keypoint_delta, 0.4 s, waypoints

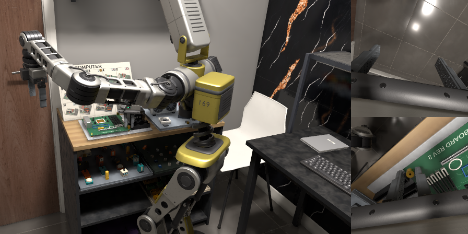R -183 752 1518, 0 100 0, -100 0 -3, 23. L -464 466 1108, 0 100 0, 61 0 -79, 110. Base. Camera 798, 3 41 91, 100 -7 0

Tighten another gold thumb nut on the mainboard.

R500500500483499532515499469 L500500500 B500500500
